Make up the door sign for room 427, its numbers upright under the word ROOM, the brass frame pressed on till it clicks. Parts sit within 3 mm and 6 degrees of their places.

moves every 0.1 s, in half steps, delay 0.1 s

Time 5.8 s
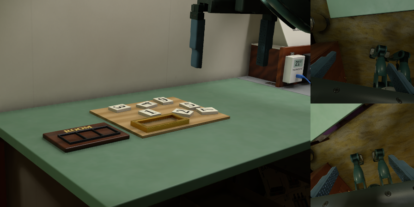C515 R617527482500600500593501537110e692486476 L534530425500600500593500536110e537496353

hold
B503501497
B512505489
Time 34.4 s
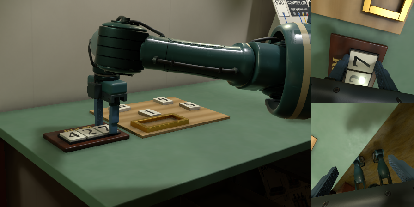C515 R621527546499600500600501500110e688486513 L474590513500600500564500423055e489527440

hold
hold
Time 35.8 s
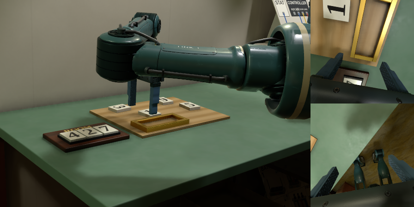C515 R621527546500600500600500500110e688486513 L499580530500600500563500423082e487534457

L545518531
L521524514
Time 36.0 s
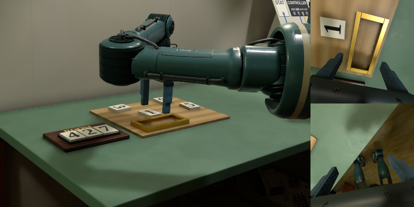C515 R621527546500600500600500500110e688486513 L505581534500600500563500423082e488537464

L506520504
L503508501
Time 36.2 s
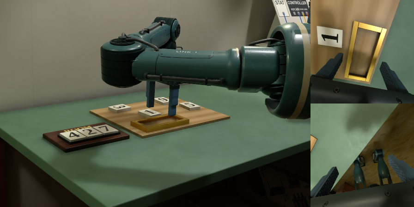C515 R621527546499600500600501500110e688486513 L509583537500600499563500423082e488539467

hold
hold
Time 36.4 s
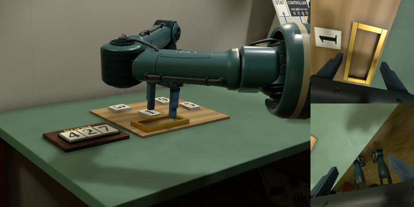C515 R621527546499600500600501500110e688486513 L509585537500600499563500423082e488539467

L494508496
L489516492
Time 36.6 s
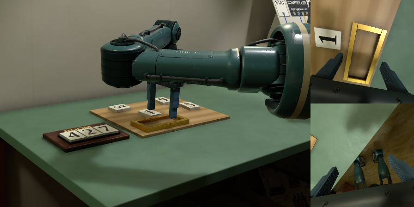C515 R621527546499600500600501500110e688486513 L509585537500600499563500423082e488539467

L492516493
L495514496
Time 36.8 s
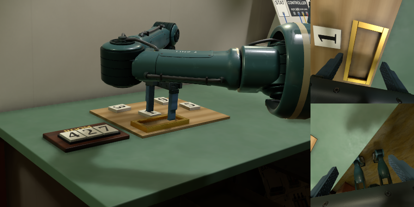C515 R621527546499600500600501500110e688486513 L508587536500600499563500423082e488538465

L499516498
L500518500
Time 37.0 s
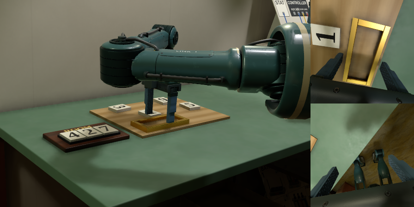C515 R621527546499600500600501500110e688486513 L508588536500600500563500423082e488538465

L500512500
hold
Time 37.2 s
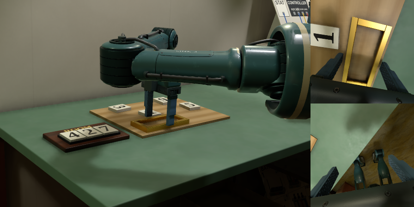C515 R621527546499600500600501500110e688486513 L508590536500600500563500423082e488538464

hold
L500500500500500500476
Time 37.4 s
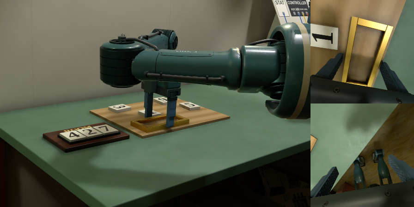C515 R621527546499600500600501500110e688486513 L508591536500600500563500423082e488538464

hold
hold
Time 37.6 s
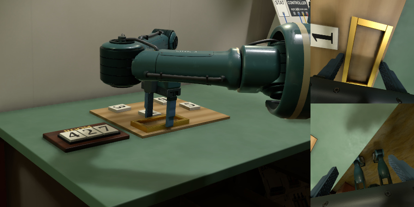C515 R621527546499600500600501500110e688486513 L508591536500600500563500423078e488538464

hold
hold
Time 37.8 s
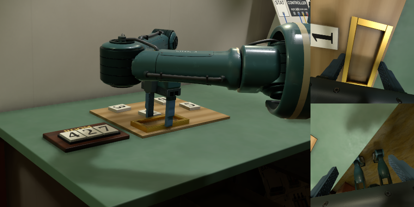C515 R621527546499600500600501500110e688486513 L508591536500600500563500423072e488538464

hold
L500480500
L494460496
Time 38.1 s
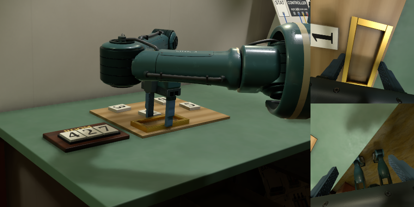C515 R621527546499600500600501500110e688486513 L508590536500600499563499423072e488538464

L473452482
L448456464
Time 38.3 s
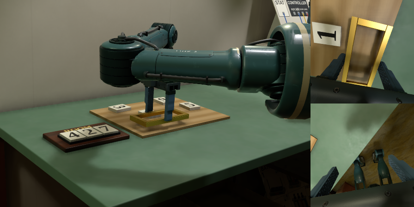C515 R621527546499600500600501500110e688486513 L506585535500600499563500422072e487538464

L429470449
L418484441
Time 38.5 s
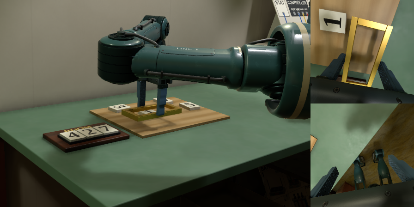C515 R621527546499600500600501500110e688486513 L502582532500600500563500423072e487535459

L414494438e505476430
L414498438
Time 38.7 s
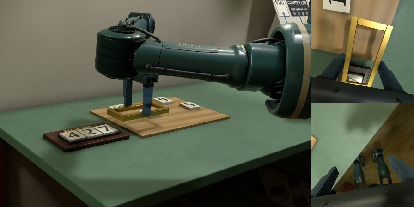C515 R621527546499600500600501500110e688486513 L490580523500600500563500423072e487531451

L415500440
L414502438
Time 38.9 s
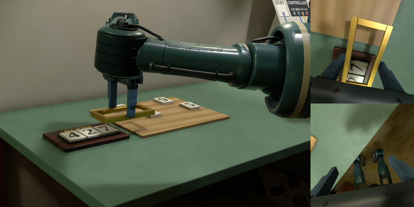C515 R621527546499600500600501500110e688486513 L481580517501600500563500423072e488529444

L422504445
L435508452
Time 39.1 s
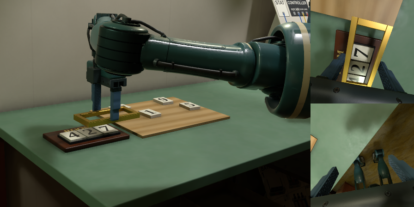C515 R621527546499600500600501500110e688486513 L472581510500600500563500423072e489527439

L458518470
L479524486
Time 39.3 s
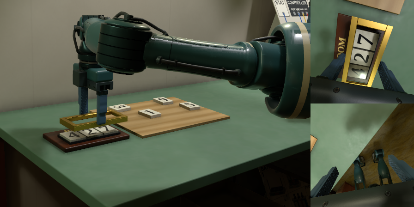C515 R621527546499600500600501500110e688486513 L467581506500600500563500423072e490526436

L494516496
hold
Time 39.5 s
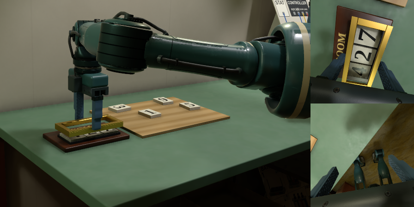C515 R621527546499600500600501500110e688486513 L464585504500600500563500423072e490525435

hold
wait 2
L502506499
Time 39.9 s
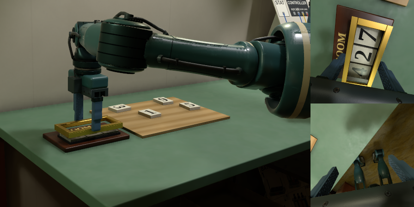C515 R621527546499600500600501500110e688486513 L464585504500600500563500423072e490525435

L502510499
L502510499
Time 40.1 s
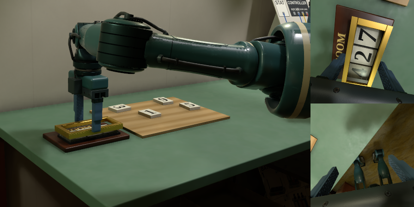C515 R621527546499600500600501500110e688486513 L464586504500600500563500423072e491525435

L501508502
L501506502
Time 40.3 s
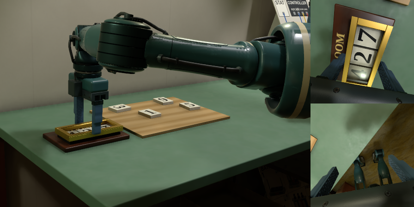C515 R621527546499600500600501500110e688486513 L464587504500600500563500423072e491525435

L500506500
L500506500
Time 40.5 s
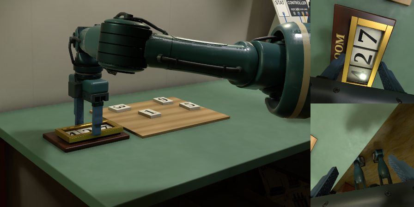C515 R621527546499600500600501500110e688486513 L464588504500600500563500423072e490525435

L500506500
hold
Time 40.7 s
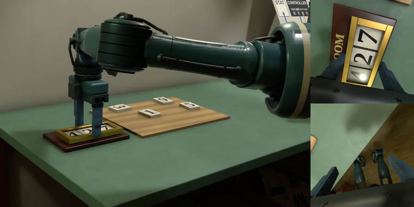C515 R621527546499600500600501500110e688486513 L464589504500600500563500423072e490525435

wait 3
L500506500
L500514500
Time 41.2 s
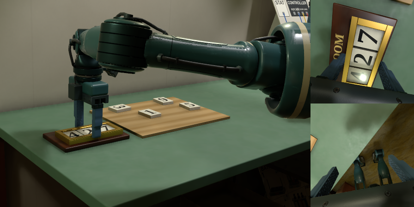C515 R621527546499600500600501500110e688486513 L464589504500600500563500423072e490525435

L500518500
L500524500
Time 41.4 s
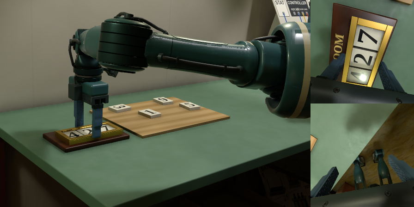C515 R621527546499600500600501500110e688486513 L464589504500600500563500423072e490525436

L500528500
L500528500
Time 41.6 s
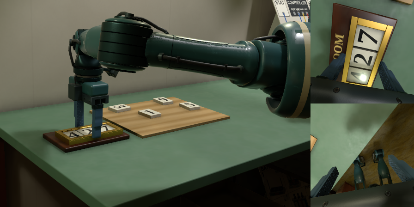C515 R621527546499600500600501500110e688486513 L464589504500600500563500423072e490525436

hold
L500528500
hold
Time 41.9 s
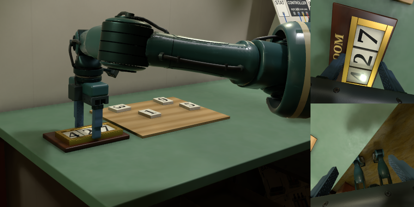C515 R622527546499600500600501500110e688486513 L464589504500600501564501423072e490525436

hold
L500518500
L500506500
L500496500
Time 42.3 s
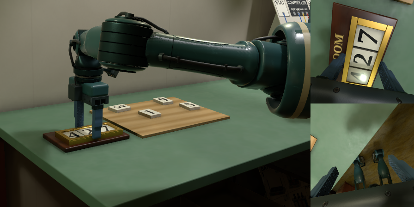C515 R621527546499600500600501500110e688486513 L464589504500600501564501423072e490525435

L500490500
L500488500
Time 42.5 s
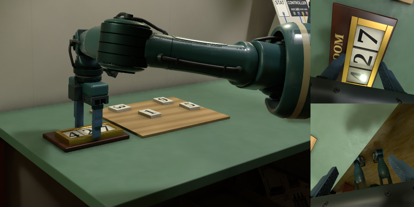C515 R621527546500600500600500500110e688486513 L464589504500600500563500423072e491525435

hold
hold
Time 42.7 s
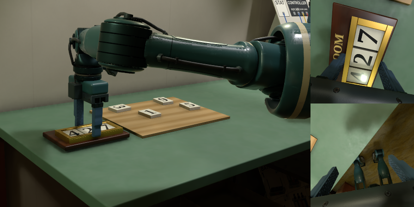C515 R621527546500600500600500500110e688486513 L464588504500600500563500423072e490525435

hold
L500502500
L500506500500500500515
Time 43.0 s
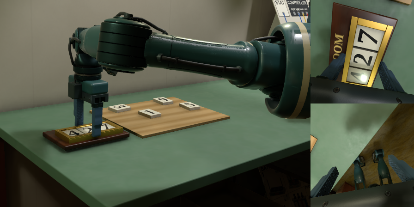C515 R621527546500600500600500500110e688486513 L464588504500600500563500423072e490525435

L501506502
L502502499
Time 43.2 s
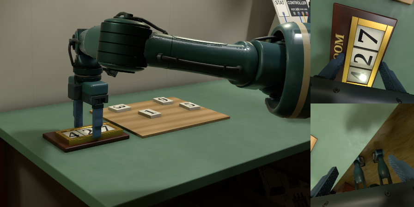C515 R621527546499600500600501500110e688486513 L464589504500600500563500423077e490525435

hold
L500498500
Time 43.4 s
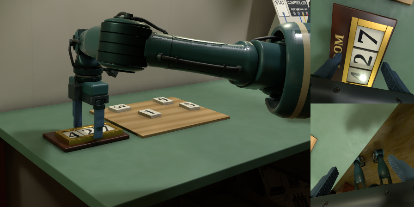C515 R621527546499600500600501500110e688486513 L464589504500600500563500423087e490525436

L500482500
L502460499
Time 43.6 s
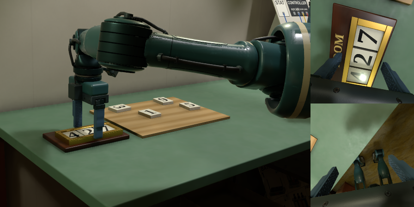C515 R621527546499600500600501500110e688486513 L464589504500600500563500423087e490525436

L505438497
L515426494e503500489
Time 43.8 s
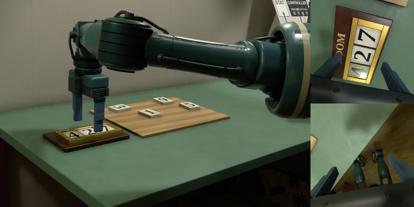C515 R621527546499600500600501500110e688486513 L464583504500600500563500423087e491525435

L534434487e507498478
L548448480e510492472
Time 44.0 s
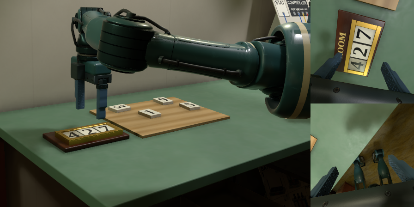C515 R621527546500600500600500500110e688486513 L467575503500600500563500423087e491525434

L546466481e510494475
L536480486500500500500
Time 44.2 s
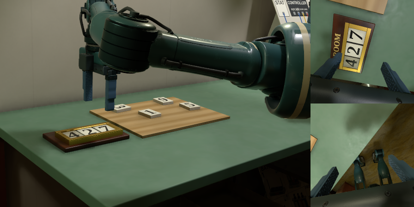C515 R621527546499600500600501500110e688486513 L471571502500600500563500423087e492524431

L519490493
hold
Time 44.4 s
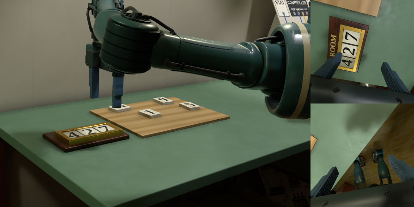C515 R621527546499600500600501500110e688486513 L476568500499600500563500423087e493523428

hold
hold
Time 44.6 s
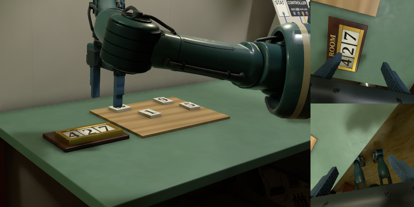C515 R621527546499600500600501500110e688486513 L476568500500600500563500423087e493523428

hold
hold
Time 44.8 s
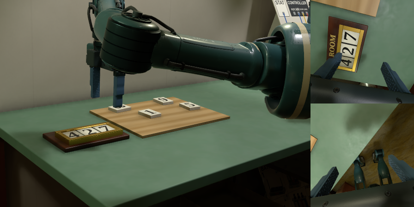C515 R621527546499600500600501500110e688486513 L476568500500600500563500423087e493523428

hold
hold
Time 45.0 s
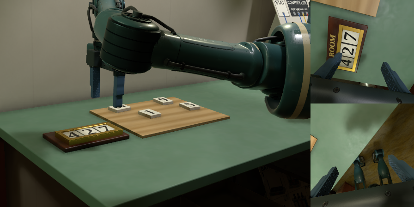C515 R621527546499600500600501500110e688486513 L476568500500600500563500423087e493523428

hold
hold
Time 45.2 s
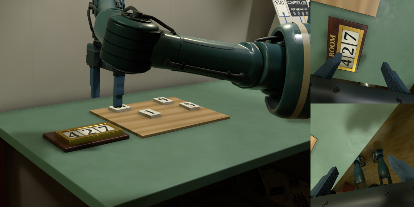C515 R621527546499600500600501500110e688486513 L476568500500600500563500423087e493523428

hold
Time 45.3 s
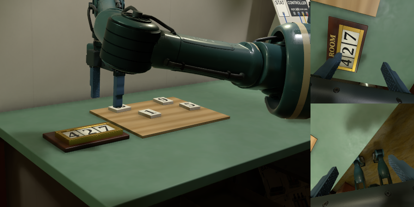C515 R621527546499600500600501500110e688486513 L476568500500600500563500423087e493523428

hold
hold
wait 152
done
